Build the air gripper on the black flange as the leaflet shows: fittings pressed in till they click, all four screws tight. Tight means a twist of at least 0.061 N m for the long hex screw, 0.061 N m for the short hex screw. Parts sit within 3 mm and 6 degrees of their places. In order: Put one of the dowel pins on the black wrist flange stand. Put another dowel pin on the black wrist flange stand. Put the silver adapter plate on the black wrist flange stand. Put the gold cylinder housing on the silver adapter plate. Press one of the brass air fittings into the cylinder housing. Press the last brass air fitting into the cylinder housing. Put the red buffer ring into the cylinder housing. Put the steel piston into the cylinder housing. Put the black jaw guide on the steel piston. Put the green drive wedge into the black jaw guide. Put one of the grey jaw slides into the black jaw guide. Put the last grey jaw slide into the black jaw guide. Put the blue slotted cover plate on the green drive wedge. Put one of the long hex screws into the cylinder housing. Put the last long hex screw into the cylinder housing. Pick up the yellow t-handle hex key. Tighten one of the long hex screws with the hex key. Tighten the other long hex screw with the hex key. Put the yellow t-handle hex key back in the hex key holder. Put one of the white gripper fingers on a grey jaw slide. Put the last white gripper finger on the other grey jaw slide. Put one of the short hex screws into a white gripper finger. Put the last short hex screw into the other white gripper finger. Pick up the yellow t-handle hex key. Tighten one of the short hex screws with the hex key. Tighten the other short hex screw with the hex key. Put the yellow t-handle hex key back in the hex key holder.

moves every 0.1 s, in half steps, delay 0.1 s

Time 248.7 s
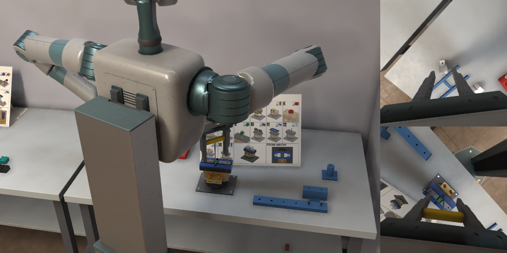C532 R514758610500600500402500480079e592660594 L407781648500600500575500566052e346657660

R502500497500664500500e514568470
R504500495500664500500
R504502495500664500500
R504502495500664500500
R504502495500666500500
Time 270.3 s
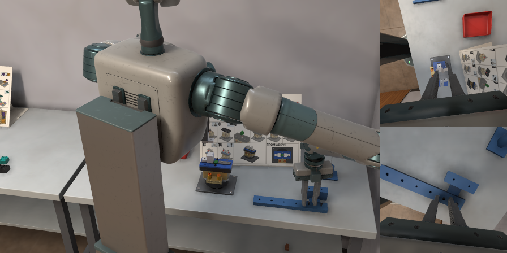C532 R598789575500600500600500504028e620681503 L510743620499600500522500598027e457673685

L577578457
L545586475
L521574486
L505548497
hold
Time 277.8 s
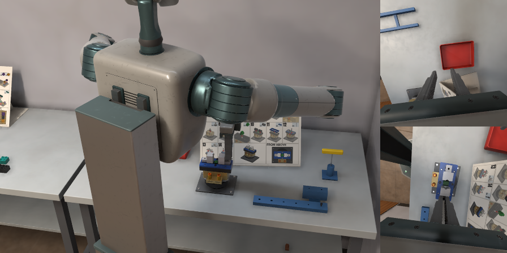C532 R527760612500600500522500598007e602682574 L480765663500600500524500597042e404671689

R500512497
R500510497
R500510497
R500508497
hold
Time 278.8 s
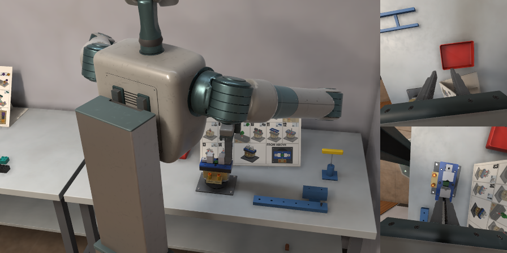C532 R527763612500600500522500598009e601684573 L480765663500600500524500597042e404671689

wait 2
R500496497
R500490497
R500476497
R500460497
R517456488
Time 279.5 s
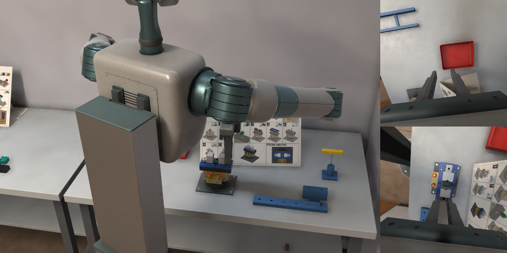C532 R527760612500600500522500598020e602682574 L480765663500600500524500597042e404671689

R549466473
R583488456
R607512445
R620530439500500500508e568484378
R624540437e562482373
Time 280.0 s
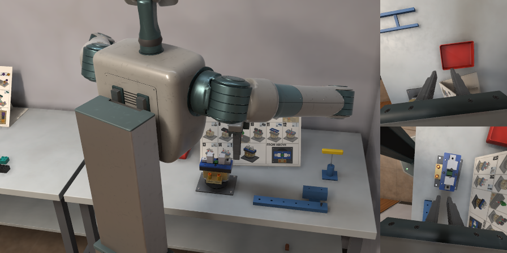C532 R539758606500600500522500598021e612678559 L480765663500600500524500597042e404671689

R624542437
R625544438
R624544437
R624544437
R624542437
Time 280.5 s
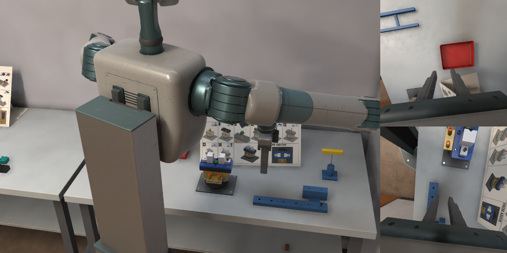C532 R564766595500600500522500598028e621675534 L480765663500600500524500597042e404671689

R624542437e520476391
R624544437
R624544437
R624542440
R622542439
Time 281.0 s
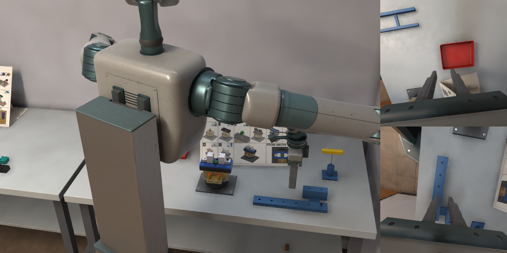C532 R588775583499600500522500598028e624671513 L481765663500600500524500597042e404671689

R610536444
R587530454
R558518469
hold
R511502493
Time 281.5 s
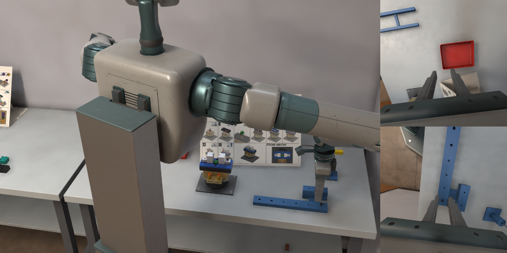C532 R607782574499600500522500598028e624669503 L481765662500600500524500597042e404671689

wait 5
R497498500
hold
hold
R496510499e500504513
R496524499e499510517
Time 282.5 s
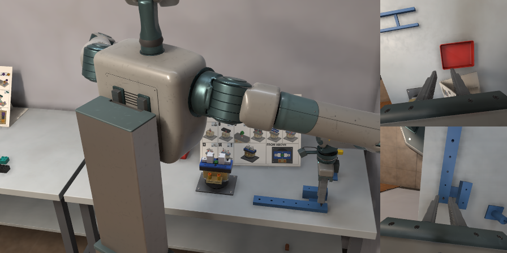C532 R607782573500600500522500598028e624670503 L481765663500600500524500597042e404671689

R497534500e500512520
R498536499
R498526499
hold
hold
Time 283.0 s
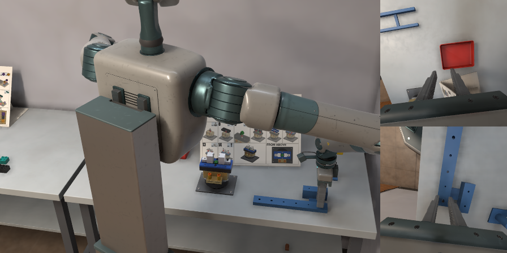C532 R607788573500600500522500598028e623672506 L481765663500600500524500597042e404671689

R498498499500500500472
hold
hold
hold
hold
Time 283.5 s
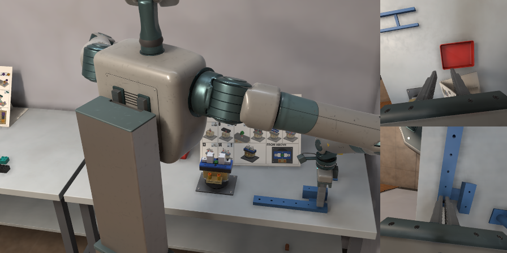C532 R607789573500600500522500598007e623672506 L481765663500600500524500597042e404671689

hold
R498492499
R498484499
R498472499
R494460501
R474446510
R445436521
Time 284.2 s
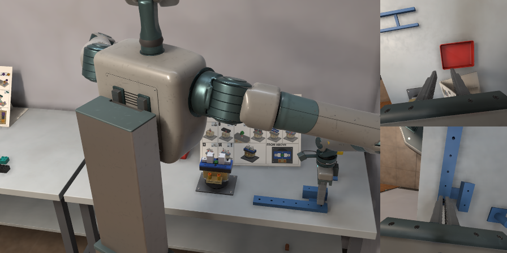C532 R607784573500600500522500598007e624670504 L481765663500600500524500597042e404671689

R414434534
R391440544
R378444551
R371446554e499512591
R368446554e495512603
